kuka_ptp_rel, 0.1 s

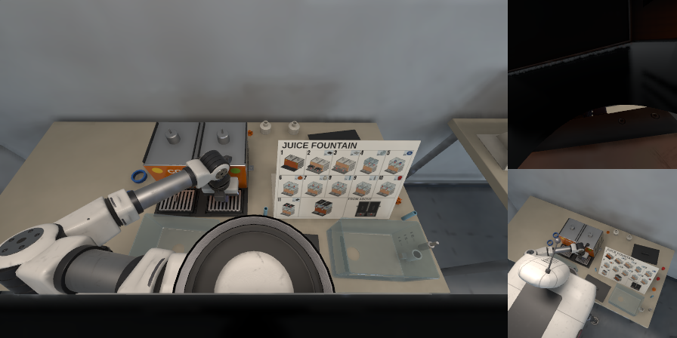R joints -87 82 116 132 114 76 130, 539 107 43, 1 0 -100, 0 -100 0, 4. Torso joints 668. Base. Head 0 58. Camera 239 0 725, 53 0 -85, 0 -100 0

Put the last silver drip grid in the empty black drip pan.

GRIP(18.1)
